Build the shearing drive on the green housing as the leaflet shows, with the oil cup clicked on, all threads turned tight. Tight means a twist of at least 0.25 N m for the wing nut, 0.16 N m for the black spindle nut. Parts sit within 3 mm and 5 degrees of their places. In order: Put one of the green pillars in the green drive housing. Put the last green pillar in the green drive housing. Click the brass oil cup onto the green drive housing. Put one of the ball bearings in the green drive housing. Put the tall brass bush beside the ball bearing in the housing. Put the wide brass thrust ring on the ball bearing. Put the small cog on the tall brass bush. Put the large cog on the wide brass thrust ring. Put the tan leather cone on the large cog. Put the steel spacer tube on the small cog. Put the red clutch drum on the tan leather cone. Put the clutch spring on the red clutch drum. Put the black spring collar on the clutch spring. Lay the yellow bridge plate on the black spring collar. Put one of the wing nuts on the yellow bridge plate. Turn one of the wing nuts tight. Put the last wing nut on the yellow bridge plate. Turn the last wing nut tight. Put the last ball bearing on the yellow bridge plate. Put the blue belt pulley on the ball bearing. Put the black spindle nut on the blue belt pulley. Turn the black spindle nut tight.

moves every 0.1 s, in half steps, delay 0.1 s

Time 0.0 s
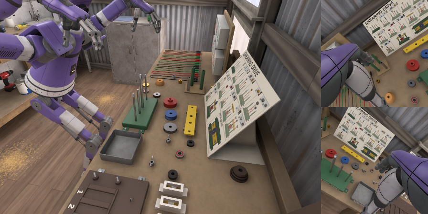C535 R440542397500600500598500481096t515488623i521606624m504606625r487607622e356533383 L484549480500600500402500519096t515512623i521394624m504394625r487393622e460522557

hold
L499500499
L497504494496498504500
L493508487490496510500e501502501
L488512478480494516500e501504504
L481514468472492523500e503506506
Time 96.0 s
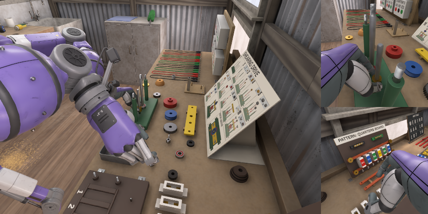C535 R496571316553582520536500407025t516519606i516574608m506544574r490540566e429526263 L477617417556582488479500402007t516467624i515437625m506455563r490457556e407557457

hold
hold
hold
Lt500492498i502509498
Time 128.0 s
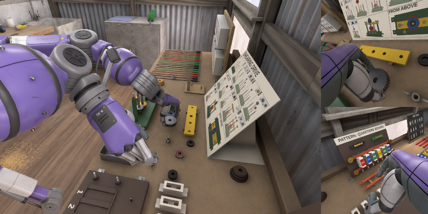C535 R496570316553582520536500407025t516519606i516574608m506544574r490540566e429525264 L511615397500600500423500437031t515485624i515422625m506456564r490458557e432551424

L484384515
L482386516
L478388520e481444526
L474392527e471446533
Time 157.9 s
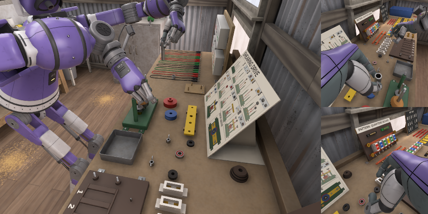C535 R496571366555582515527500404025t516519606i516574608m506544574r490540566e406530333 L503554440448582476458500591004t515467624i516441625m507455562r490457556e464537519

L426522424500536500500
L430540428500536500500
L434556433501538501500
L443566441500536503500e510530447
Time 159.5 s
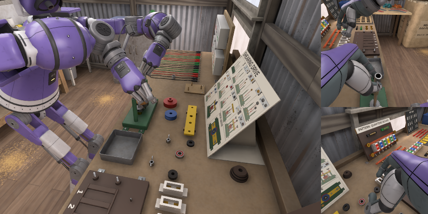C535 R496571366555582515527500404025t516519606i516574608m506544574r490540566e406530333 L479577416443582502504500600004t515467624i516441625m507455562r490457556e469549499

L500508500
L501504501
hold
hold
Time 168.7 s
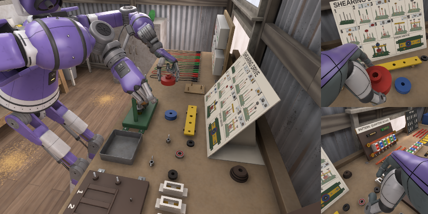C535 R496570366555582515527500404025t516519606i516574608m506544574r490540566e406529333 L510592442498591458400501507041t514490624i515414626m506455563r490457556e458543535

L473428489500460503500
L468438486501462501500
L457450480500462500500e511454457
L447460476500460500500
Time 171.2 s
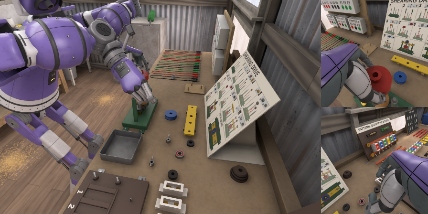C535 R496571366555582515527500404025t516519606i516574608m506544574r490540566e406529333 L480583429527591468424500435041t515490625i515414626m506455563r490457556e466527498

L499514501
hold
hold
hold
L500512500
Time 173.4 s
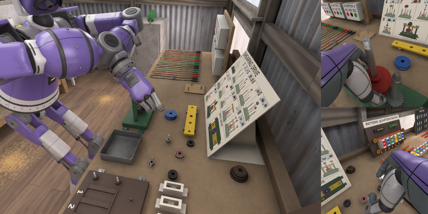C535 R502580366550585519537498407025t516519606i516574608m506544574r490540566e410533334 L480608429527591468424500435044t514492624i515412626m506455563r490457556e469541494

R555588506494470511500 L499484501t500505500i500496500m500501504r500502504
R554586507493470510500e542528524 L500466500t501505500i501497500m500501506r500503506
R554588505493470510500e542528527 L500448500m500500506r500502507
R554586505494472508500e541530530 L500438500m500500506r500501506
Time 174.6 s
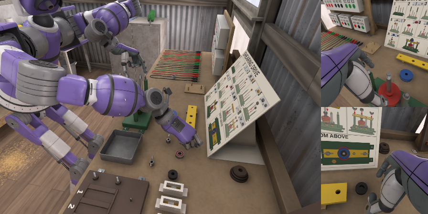C535 R526622369522594526576500435025t516519606i516574608m506544574r490540566e430549348 L475582436527591468423500436051t515498625i515408626m506456574r490459566e465526504

L552474597497524500500t500489500i500510500e448514658
L560480600496526498500t500490500i500510500e431530660
L559488598496528498500t500490500i500511500e417540646
L560494600496528498500t500491500i500507500e409552631
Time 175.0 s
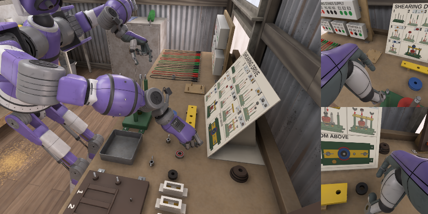C535 R526622370523594526576500435025t516519606i516574608m506544574r490540566e430549348 L484575454521590461414499449033t515486625i515420626m506456574r490459566e455528534

L560496600496526498500t500498500i500506500e407550609
L560500600494526500500t500497500e409548587
L560502597496528498500t500498499i500506499e420540564
L560506597496528498500t501490498i501511497m500500497r500500498
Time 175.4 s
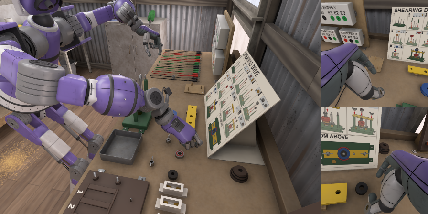C535 R526622370523594526576500435025t516519606i516574608m506544574r490540566e430549348 L496574474513588455406497467022t515479625i516428626m506457574r490459566e436538558

L560514597496528498500t500499500i499500500m500499500r500501500
L559522595494530497500m500500501
L556538592494530497500r500500501
L555550588496532498500
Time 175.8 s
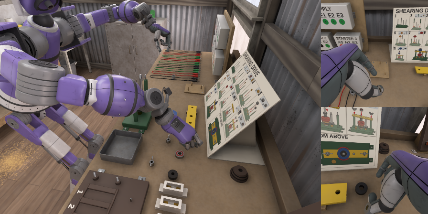C535 R526622369523594526576500435025t516519606i516574608m506544574r490540566e430549348 L508577494504586450401497487017t516475624i515431625m506456574r490460565e425545565

L550564580496532498500
L546576572496532498500
L540586564496530498500
L535590555496530498500e548520472
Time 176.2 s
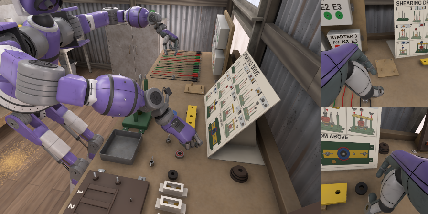C535 R526622369523594526576500435025t516519606i516574608m506544574r490540566e430549348 L518589511493584446401497510019t515477624i515430626m506457575r490460566e427548564

L532596549496528498500e554528464
L528594542496526496500
L522576532497520497500
L515550522499512499500
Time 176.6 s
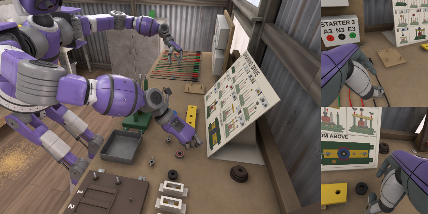C535 R526622370522594526576500435025t516519606i516574608m506544574r490540566e430550348 L524609521482582446404499529019t515477624i515430626m506457575r490460566e438554557

L507524510499506499500
hold
hold
hold
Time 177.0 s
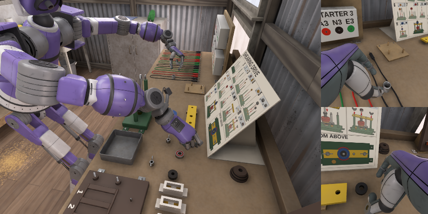C535 R526622369523594526576500435025t516519606i516574608m506544574r490540566e430549348 L526615524480582446406500535019t515477624i515430626m506457575r490460566e443559552

hold
L497508491e494510503
L494516481501500501500e493516504
L488526473
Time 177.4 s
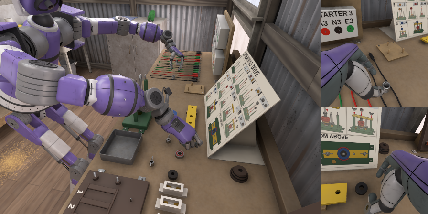C535 R526621369523594526576500435025t516519606i516574608m506544574r490540566e430549348 L526616522480582446406500535019t515477624i515430626m506457575r490460566e443560553

L487532468
L490532474
L495526486t500496500i500504500
L497520494t500491500i500507500
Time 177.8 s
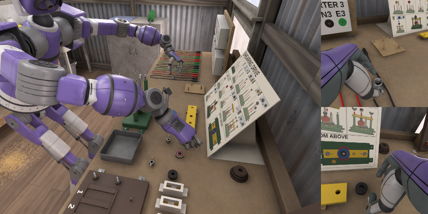C535 R526622369523594526576500435025t516519606i516574608m506544574r490540566e430549348 L523622517479582447406500535019t515477624i515430626m506457575r490460566e441562554

L500518497t500489500
Lt500495500i501507500
L500504500t500500499i501503499
Lt500497499i501508498m500500499
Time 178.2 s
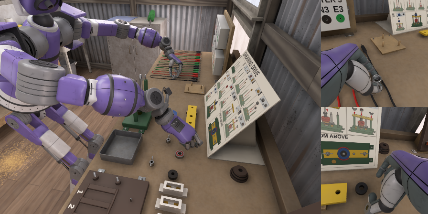C535 R526622370523594526576500435025t516519606i516574608m506544574r490540566e430549348 L523625517479582446406500535009t515469625i515435626m506457575r490460566e442564553

Lt500491497i501511496m500500497r500500497
Lt501487497i501512497
Lm500500497r500500497
Lm500500497r500500497
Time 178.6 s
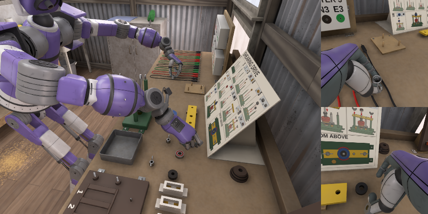C535 R526622369523594526576500435025t516519606i516574608m506544574r490540566e430549348 L523625517479582447406500535008t515470624i515438625m506456572r490460563e441564553

Lm500500497
Li502511496m500500497r500500497
hold
Lm500500497r500499497
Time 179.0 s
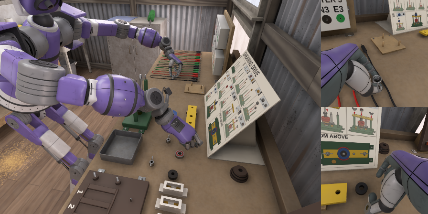C535 R526622369523594526576500435025t516519606i516574608m506544574r490540566e430549348 L523625517479582447406500535008t515470624i515438626m506456569r490460560e441564553

L500490500
L500478500m500500497r500499498
L497456494
L495436486500504500500m500500497r500499498
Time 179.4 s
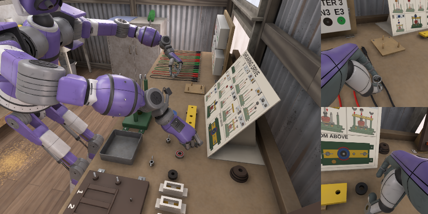C535 R526622369523594526576500435025t516519606i516574608m506544574r490540566e430549348 L523622517479582447406499535008t515470624i516438625m506456566r490458557e441563553

L490412474500506500500
L484400466500508500500
L483396461500510500500m500499499r500499500e490458512
L482398460500510500500e498460507
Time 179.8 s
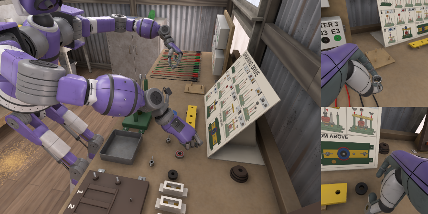C535 R526622369523594526576500435025t516519606i516574608m506544574r490540566e430549348 L521604511478582448408500539008t515470624i516438625m507456563r490458556e438557557

L480398453500510500500
L475406447499512501500
L471416437499512501500
L466426425500512500500
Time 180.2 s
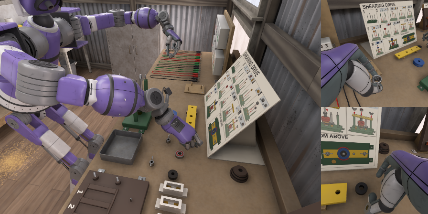C535 R526622369523594526576500435025t516519606i516574608m506544574r490540566e430550348 L516584501473582450411500546008t515470624i516438625m507455563r490457556e437549558

L460444414500512500500
L457458404500512500500e509484492
L454476401499510501500e516484488
L452488399499510501500e517484486
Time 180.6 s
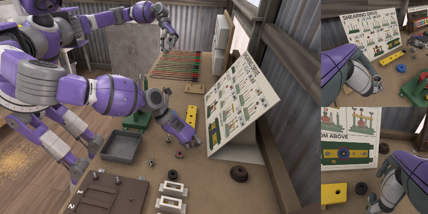C535 R526621369523594526576500435025t516519606i516574608m506544574r490540566e430549348 L507573483470582452415500553008t515469624i516438625m507455563r490457556e438546557

L451498398499510501500
L454498398500510500500
L453500397500510500500
L451500398500510500500
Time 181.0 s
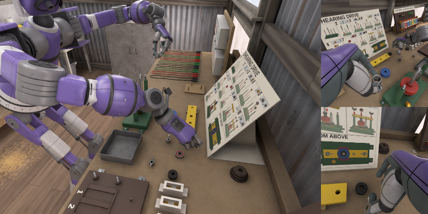C535 R526621369523594526576500435025t516519606i516574608m506544574r490540566e430550348 L497572462466582455419499559008t515469624i516438625m507455563r490457556e443543553

L451500398497510500500e535484462
L452500399497508500500
L454500401500508500500
L456504407500508500500
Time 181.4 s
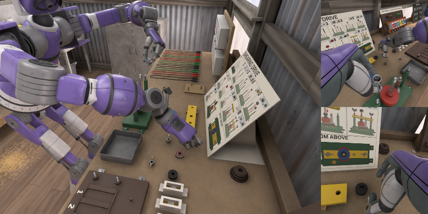C535 R526621370523594526576500435025t516519606i516574608m506544574r490540566e430549348 L487572441463582456423499564008t515469624i516438625m507455563r490457556e450540545

L470512435500506500500
L483520467500504500500
L495516489
Lt502488496i501510497
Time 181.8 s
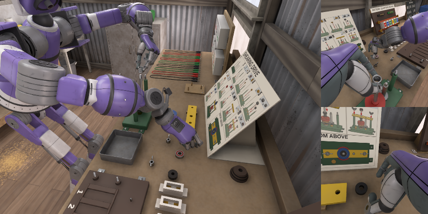C535 R526622369522594526576500435025t516519606i516574608m506544574r490540566e430549348 L482575429461582459426499567008t515469624i516438625m507455563r490457556e456539537

hold
hold
R505508506 L499504501
R514518515 L497508503e499496501
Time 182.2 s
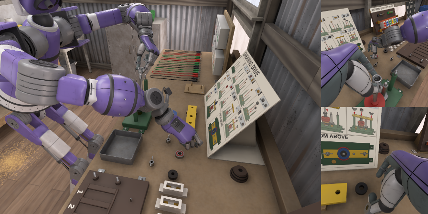C535 R526622369523594526576500435025t516519606i516574608m506544574r490540566e430549348 L482575429461582458426499567008t516469624i515437625m507455563r490457556e457540536

R519528523 L497512503
R522532526 L499514501
R518528519 L500518500
R510526510t500502500i500497500 L500524500
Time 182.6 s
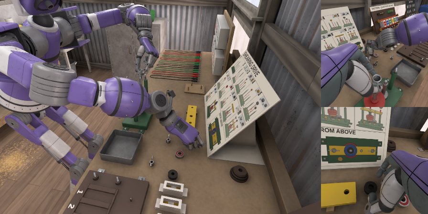C535 R530627374522594526576500435025t516519606i516574608m506544574r490540566e434553353 L481578429461582458426499567008t516469624i515437625m507455563r490457556e456540537

R503520503t501508500i501492500 L500526500
R501518501t501511500i501489500 L500528500
Ri501495500 L500534500
R500504500t500503500i500500499 L500544500
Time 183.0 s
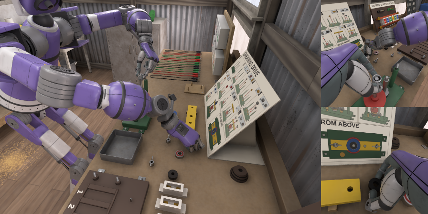C535 R531631375523594526576500435014t517526606i517567608m506544574r490540566e436556356 L481584429461582458426499567008t516469624i515437625m507455563r490457556e457542537

Rt500497499i501498498m500500499 L500560500e503518497
Rt500499498i501494497m500500497r500500497 L500568500t500489497i502511497
Rt499501499i501493498 L500556500
Rm500500497r500500497 L500534500
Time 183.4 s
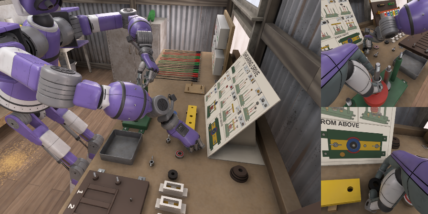C535 R531631375523594526576500435015t518525605i518566607m506544572r490540564e436556356 L481596429461582458426499567008t516469624i515437625m507455563r490457556e457547536

Rt500505500i501494499m500500497r500500497 L500516500
Rt500505499i501493498m500500497
Rm500500497r500500497
R500504500m500500497r500501497
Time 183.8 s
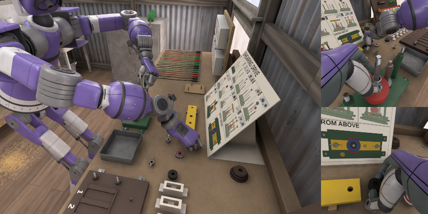C535 R531631375523594526576500435014t518526606i518566608m506544568r490540561e436556356 L481599429461582458426499567008t516469624i516437625m507455563r490457556e458549536

R500502500 Lt500492498i501509498
R500494500m500500497r500501498 Lt500497499i500503499
R499482501 Lt500501500i500499500
R497460503500496500500t499503498m500501497r500501498 Lt500501500i500499500
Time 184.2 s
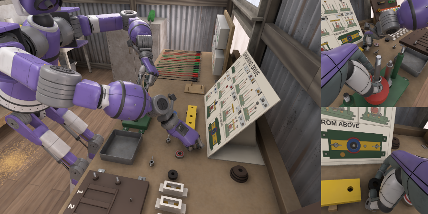C535 R531631375522594526576500435014t518526607i517566608m506544565r490541558e436556355 L481599429461582458426499567009t516469624i515436626m507455563r490457556e458549536

R493440510500492500500t499501499i501495499 Lt500502500i500498500
R484418518500486500500i500496499m500500501r500501500 Lt500502500i500498500
R475404526500480500500r500500502 L500498500t500504500i500496500
R471402530501476501500i501496498m500500503 L503486503t500503500m500501503r500501502
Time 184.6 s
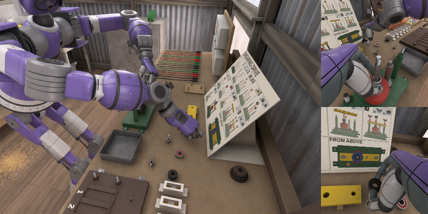C535 R528617377521594527580499440014t517526607i517566608m506544564r490542557e433549352 L481599429461582458426499567013t516472624i515434626m507455563r490457556e458549536

R468402536501474501500t500502499i501495498m500500501e471442475 L507472507m500501507r500502506
R462412541500474500500i501494497e471446478 L516468518t500501500m500502507r500503507
R454418551500474500500t500503498m500500498r500501499 L524468529m500501507r500502506
R444430560501474501500t500504498i501493497r500501498 L533460541500496500500m500500502r500501504
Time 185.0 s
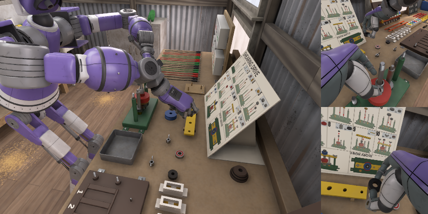C535 R521598385516594530590499456014t517526607i517566608m506544565r490542558e427538346 L483594431461582458426499567016t515474624i515431626m507457569r490459562e457547537

R440444567501474501500t500505498m500501498 L532450549500492500500t500503500i500498499m500500502r500500503
R435458571501474501500 L530452565500482500500t500508500i500493499m500500502
R432466574500474500500r500500499 L529462577500470500500t500514500i500487500
R429472577500474500500e486476497 L527476587500464500500t500516500i500485500m500499502
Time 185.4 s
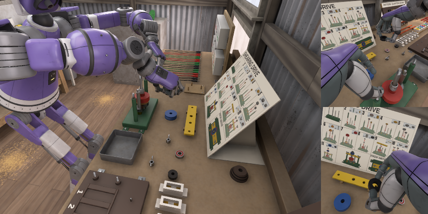C535 R508587400509594533596500473014t518526607i517566608m506545563r490543556e422531343 L490584443465582455420499560022t515479624i515427625m507457572r490460566e452545544

R431472575501476501500 L525486589500464500500e444492555
R431474575500476503500 L525492589500462500500e443494550
R431474575501476501500 L525496589500462500500t500502500
R431474575501476501500 L527500593500462500500
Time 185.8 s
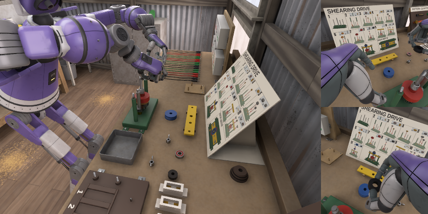C535 R493581415504594534600500490014t518526607i517566608m506545563r490543556e419526343 L496581461479582447407500536043t515493624i515414625m507456574r490460566e440544555

R437478570501478501500t499503498 L527502593500464500500
R456494549500484500500i501494497 L525502589500464500500
R475512529500490500500t499502499i501495498 L527504587500462500500
R490512510t500501499i501496498m500499501r500500501 L527506584503462500500
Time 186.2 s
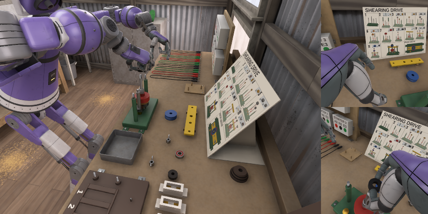C535 R481578428499594534600500504014t517526607i517566608m506545563r490543556e420524344 L502582480494582443400500510043t515493624i515414625m507456574r490460566e429546563

Rm500499502r500499502 L525510586503462500500
Rm500499503r500499503 L524516584500464500500
Rt499501499 L523520580500466500500
L518518560501474499500
